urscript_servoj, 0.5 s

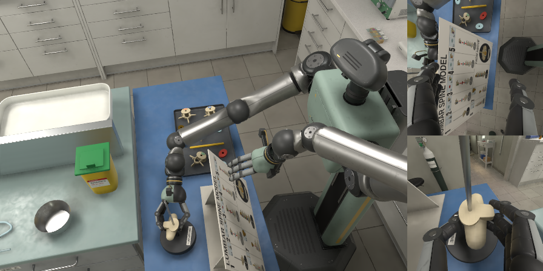R joints 60 -2 -41 44 -59 2 113, 683 202 92, 13 91 -40, 99 -14 0, 31, tips 0 -24 144, 23 34 146, 0 25 147, -23 24 146. L joints 1 142 35 138 -34 38 -172, 394 148 323, 25 -26 -93, -97 -4 -25, 126, tips 0 76 145, 23 -74 147, 0 -74 147, -23 -74 147. Torso joints 717. Base. Camera 572 718 1274, -3 -61 -79, -99 10 -4
servoj([1.0475, -0.0357, -0.7167, 0.7642, -1.0357, 0.0412, 1.9742]) # right
rq_move(192) # right
set_thumb([0.000, -0.024, 0.144]) # right
set_index([0.023, 0.034, 0.146]) # right
set_middle([0.000, 0.025, 0.147]) # right
set_ring([-0.023, 0.024, 0.146]) # right
servoj([0.0154, 2.4785, 0.6055, 2.4057, -0.5991, 0.6575, -3.0029]) # left
rq_move(0) # left
set_thumb([0.000, 0.076, 0.145]) # left
set_index([0.023, -0.074, 0.147]) # left
set_middle([0.000, -0.074, 0.147]) # left
set_ring([-0.023, -0.074, 0.147]) # left
set_torso([0.717])
set_base([0.000, 0.000, 0.0000])

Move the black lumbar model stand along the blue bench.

servoj([1.0470, -0.0258, -0.7024, 0.7973, -1.0461, 0.0329, 1.9964]) # right
rq_move(223) # right
set_thumb([0.000, 0.000, 0.134]) # right
set_index([0.023, 0.020, 0.144]) # right
set_middle([0.000, 0.010, 0.143]) # right
set_ring([-0.023, 0.010, 0.142]) # right
servoj([0.0169, 2.4776, 0.6069, 2.4107, -0.5985, 0.6544, -2.9991]) # left
set_torso([0.718])
set_base([0.000, 0.000, 0.0003])
